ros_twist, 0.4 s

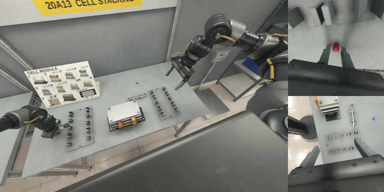R 453 -324 1171, 8 37 -92, 100 0 8, 100. L 536 461 871, 13 32 -94, -92 38 0, 30. Base. Camera 119 -26 1601, 55 -21 -81, -35 -94 0

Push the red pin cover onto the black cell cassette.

right_twist: {linear: {x: 0.000, y: 0.000, z: 0.000}, angular: {x: 0.00, y: 0.00, z: 0.00}}
right_gripper: {position: 0.100}
left_twist: {linear: {x: 0.000, y: 0.000, z: 0.001}, angular: {x: 0.00, y: 0.00, z: 0.00}}
left_gripper: {position: 0.000}
cmd_vel: {linear: {x: 0.000, y: 0.000}, angular: {z: 0.000}}
